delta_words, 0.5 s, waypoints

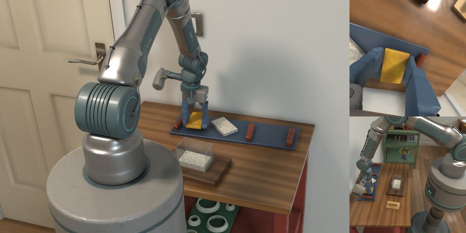R -30 1128 1721, -13 99 4, -95 -14 28, 54. Camera 1165, -4 54 84, 100 7 0

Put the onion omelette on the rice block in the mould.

R right 13 up 60 near 101 ccw 29 close 1
